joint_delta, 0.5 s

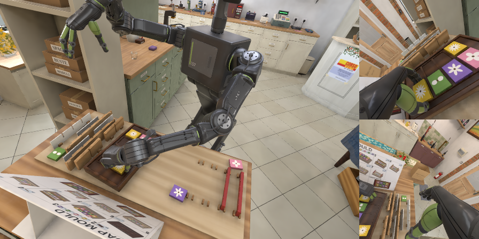R joints 101 22 -61 79 -118 102 -133, 579 -107 420, 0 0 -100, 100 0 0, 96, tips 15 -12 123, 21 106 124, 4 106 125, -13 107 122, -28 104 102. L joints 63 18 -51 44 87 -68 -60, 626 109 57, -2 -9 -100, -34 94 -8, 52, tips 15 -11 124, 24 -78 125, 7 -78 125, -10 -43 56, -22 -42 51. Torso joints 457. Base. Camera 763 527 647, -56 -53 -64, -74 67 10

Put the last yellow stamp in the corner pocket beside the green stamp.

L497504498511495504505510t500504500i500495500m500495500r500500500l500500500 B500500500
